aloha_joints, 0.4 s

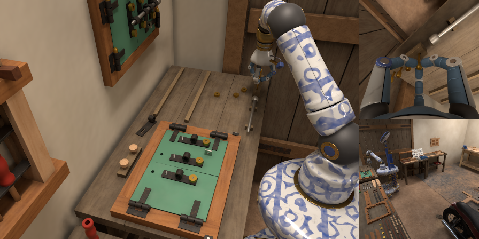R joints 38 44 -41 84 30 63 -104, 297 -472 875, -1 0 -100, 94 34 0, 9, tips 0 -12 132, 11 6 132, -11 6 132. Torso joints 464. Base. Camera 273 645 1557, 24 -73 -64, -95 -30 -1
[0.655, 0.774, -0.708, 1.467, 0.530, 1.103, -1.812, 0.06, 0.000, -0.012, 0.132, 0.011, 0.006, 0.132, -0.011, 0.006, 0.132, 0.464, 0.000, 0.000, 0.000]

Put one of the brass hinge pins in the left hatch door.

[0.562, 0.669, -0.777, 1.468, 0.461, 1.210, -1.772, 0.00, 0.000, -0.010, 0.130, 0.007, 0.004, 0.129, -0.008, 0.004, 0.130, 0.464, 0.000, 0.000, 0.000]
